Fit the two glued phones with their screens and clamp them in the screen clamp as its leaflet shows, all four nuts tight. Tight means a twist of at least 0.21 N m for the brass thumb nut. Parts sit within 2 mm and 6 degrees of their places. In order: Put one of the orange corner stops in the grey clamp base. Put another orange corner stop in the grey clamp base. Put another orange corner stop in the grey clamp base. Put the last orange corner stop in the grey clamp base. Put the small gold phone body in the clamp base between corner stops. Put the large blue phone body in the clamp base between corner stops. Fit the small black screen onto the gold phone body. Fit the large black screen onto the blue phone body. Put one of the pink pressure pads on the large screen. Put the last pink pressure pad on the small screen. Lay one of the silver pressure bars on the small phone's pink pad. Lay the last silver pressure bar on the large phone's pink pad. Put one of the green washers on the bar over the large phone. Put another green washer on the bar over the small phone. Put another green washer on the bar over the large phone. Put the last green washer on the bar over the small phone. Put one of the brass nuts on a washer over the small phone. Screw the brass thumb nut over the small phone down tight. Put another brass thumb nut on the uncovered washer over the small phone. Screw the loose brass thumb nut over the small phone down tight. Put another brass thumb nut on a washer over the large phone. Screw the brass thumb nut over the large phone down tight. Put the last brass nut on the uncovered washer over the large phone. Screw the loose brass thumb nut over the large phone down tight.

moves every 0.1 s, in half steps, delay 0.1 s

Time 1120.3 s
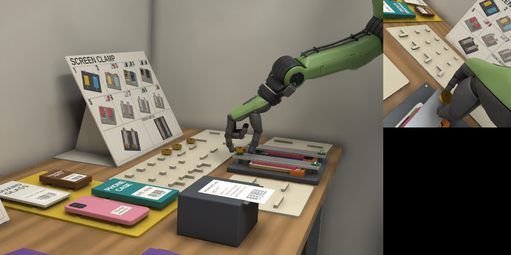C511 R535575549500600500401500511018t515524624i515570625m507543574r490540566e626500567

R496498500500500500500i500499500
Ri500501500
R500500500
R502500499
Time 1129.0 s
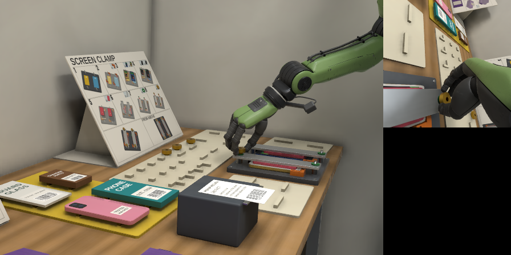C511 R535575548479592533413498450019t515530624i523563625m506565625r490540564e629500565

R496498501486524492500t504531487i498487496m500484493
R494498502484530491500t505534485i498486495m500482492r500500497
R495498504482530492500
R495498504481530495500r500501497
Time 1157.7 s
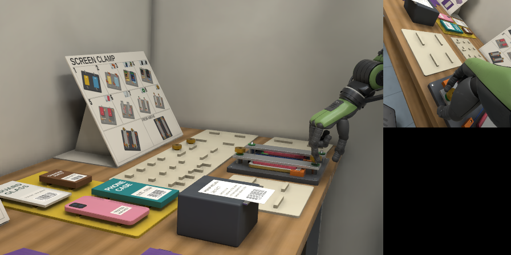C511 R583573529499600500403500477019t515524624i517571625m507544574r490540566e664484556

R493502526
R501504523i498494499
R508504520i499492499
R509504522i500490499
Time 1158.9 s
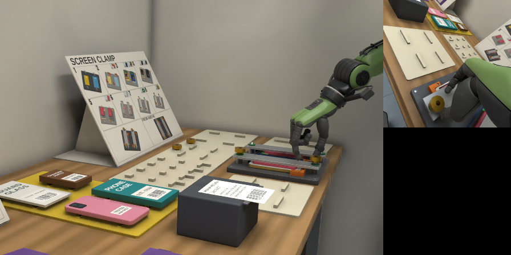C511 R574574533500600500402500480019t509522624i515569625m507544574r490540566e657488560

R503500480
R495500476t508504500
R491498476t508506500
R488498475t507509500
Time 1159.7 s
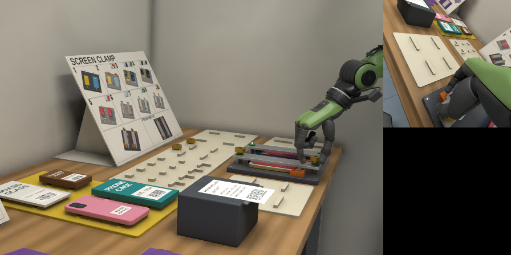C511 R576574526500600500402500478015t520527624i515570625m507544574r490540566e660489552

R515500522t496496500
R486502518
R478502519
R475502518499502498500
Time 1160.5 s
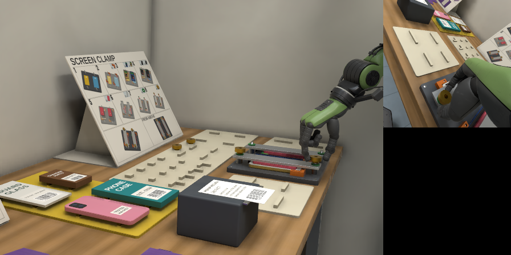C511 R579574532500600500402500478018t515524624i515570625m507544574r490540566e660486558

R497500499
R501500502i500501500
R511500506
R520500512500498500500
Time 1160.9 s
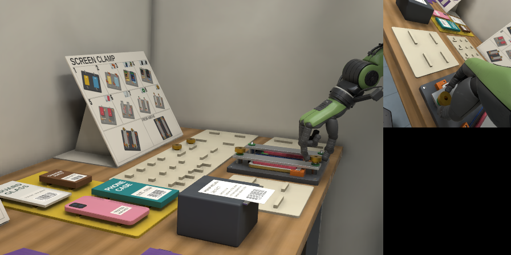C511 R578574532500600500402500479018t515524624i515570625m507544574r490540566e660486558

R518500514
R514502518500498500500i501497500
R512502525i501494500
R506502528i501492499
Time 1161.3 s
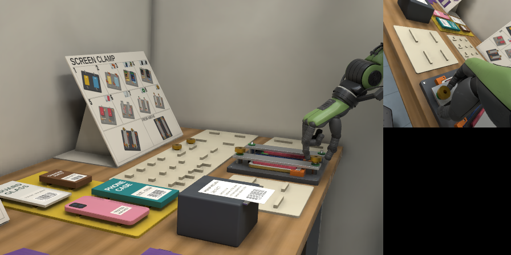C511 R581574534500600500402500478021t515524624i514575626m507544574r490540566e661484561

R468500511500504500500i501491499
R429500489500508500500
R441498476i500500501
R483500474i499502500
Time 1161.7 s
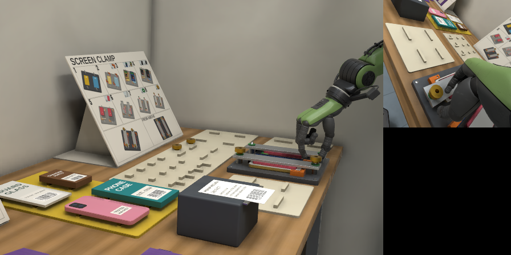C511 R576574537500600500402500480017t515524624i515567625m507544574r490540566e657486564

R514500480500498500500
R517500483t505501501i500501500
R512500480500498500500t508502501
R504498477t508502500
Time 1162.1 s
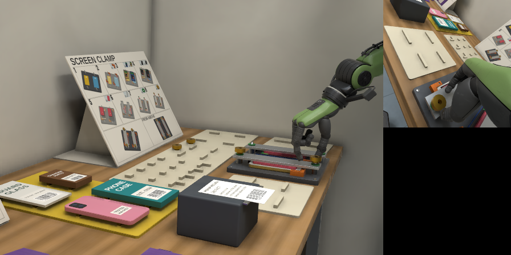C511 R575574533500600500402500480019t509522624i515569625m507544574r490540566e658488559

R496498478t509504500
R491500478t509507500
R488500475t507509499
R494500474499498503500t504510499
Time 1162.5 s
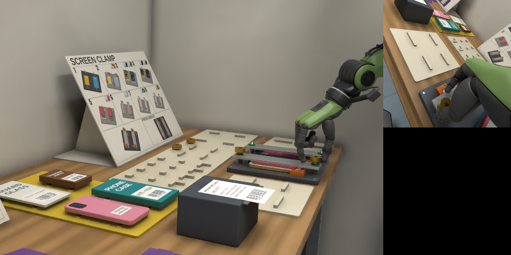C511 R576574529501600500402501480024t517518625i515570626m507544574r490540566e659489555

R535498491501496502500t501509498
R575500511500496500500t497501500
R559500524t495498500
R514500525t495496501
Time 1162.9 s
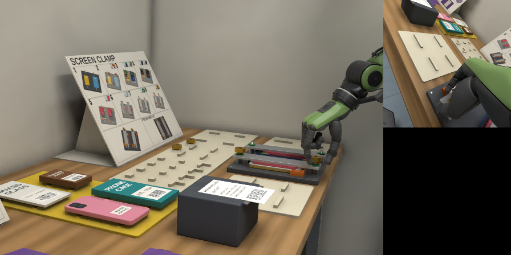C511 R581574527500600500403500478014t520528624i515570626m507544574r490540566e663486553

R484500519
R479502519
R485502523499502498500
R495502526i498495499
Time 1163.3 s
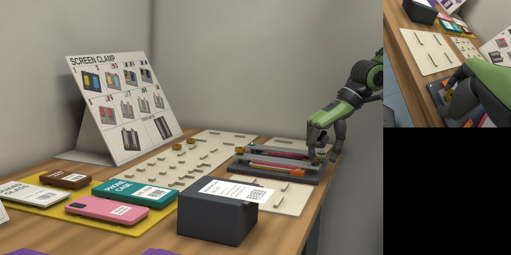C511 R582574530500600500403500477020t515524625i517574626m507544574r490540566e663484557

R502502523i498493499
R506504521i499491498
R509504522502498499500i500489498
R503502525i501488498
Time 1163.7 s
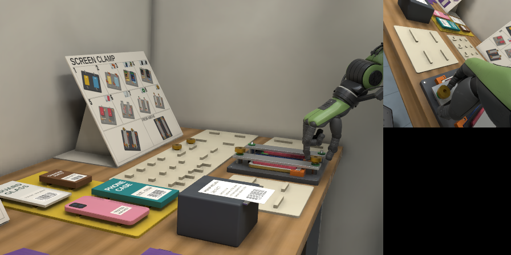C511 R581574534500600500402500478021t515523625i514576626m507544574r490540566e661483562

R466502511500504500500i501488498
R430502491500510500500
R442500478i500501500
R483500474i500505501
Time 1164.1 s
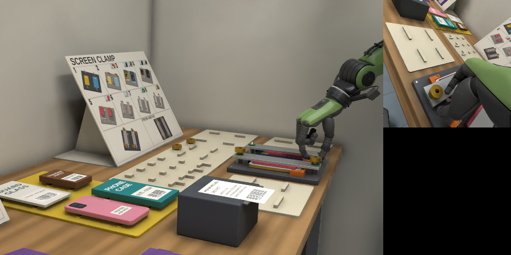C511 R576574537500600500402500480015t515523625i515564624m507544574r490540566e657486564

R513500478500498500500
R517498483i500503501
R512498482t507502500
R503500480500498500500t508502499i500501500
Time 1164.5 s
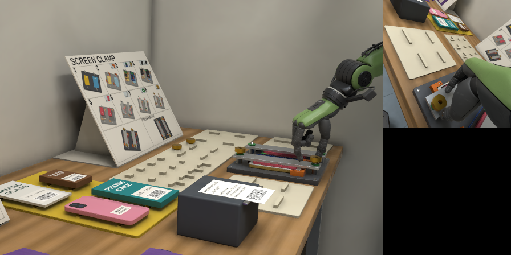C511 R575574533500600500402500480019t509522625i515569625m507544574r490540566e658488559

R495500476t509503499
R489498477t508506499
R488498475t507509499
R494498474t504510499
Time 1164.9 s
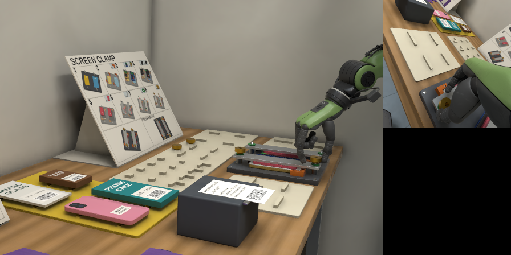C511 R576574529501600501402501479024t516517625i515570625m507544574r490540566e659489555

R535498491498498501500t501510499
R573500510500496500500t497503500
R559500524t496498500
R514500525t496496500
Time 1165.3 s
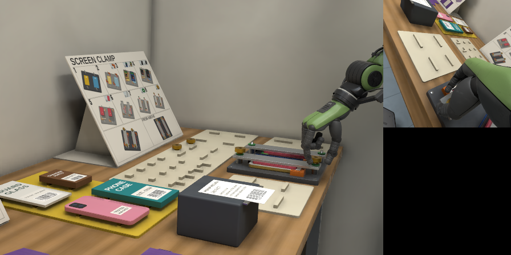C511 R581574527501600500402501478014t519528624i515570625m507544574r490540566e663486552

R486500518
R479502517
R474502516500502500500t499499501i498497500
R474504515500504500500
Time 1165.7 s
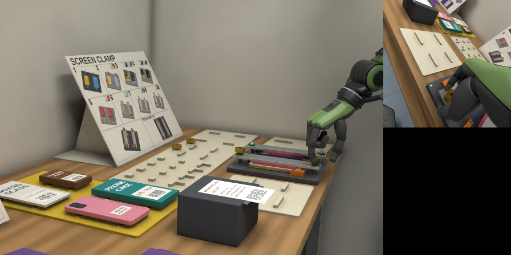C511 R582574530500600500403500477019t516524624i517573626m507544574r490540566e663485557

R481502507i498495500
R491502499500502500500
Ri500499500
R497500499
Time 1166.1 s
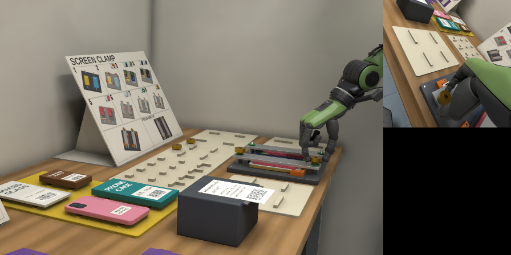C511 R579574532500600500402500479018t515523625i514569626m507544574r490540566e660486558

hold
R509500507500498500500i500501500
R520500512
R521500515
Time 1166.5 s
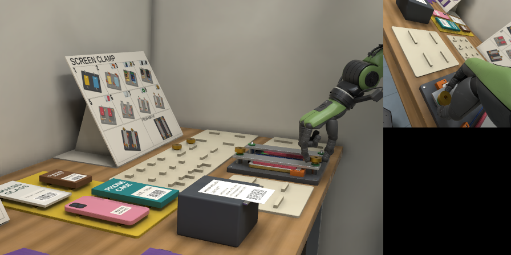C511 R579574532500600500402500479018t515523625i515569626m507544574r490540566e660486559

R515500518i500497499
R512502525500498500500
R506502526i501492499
R468502510502504499500i501491499
